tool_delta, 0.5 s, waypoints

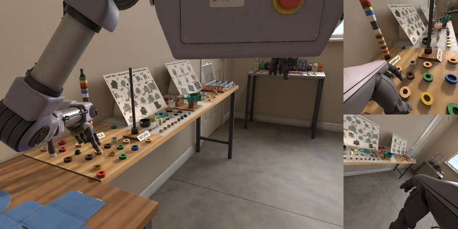R 409 140 934, 0 100 0, 0 0 100, 96, tips 15 -12 123, 26 105 124, 5 106 125, -16 106 122, -40 102 103. L -313 405 897, 36 93 9, 34 -4 -94, 36, tips 15 -11 124, 24 -80 125, 5 -44 74, -11 -40 66, -27 -38 59. Base. Camera 445, -1 30 95, 100 2 0

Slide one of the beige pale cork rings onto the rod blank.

R499500500 L490496525500500500479t500485500i499511500m500500500r500500498l500500500 B500500500
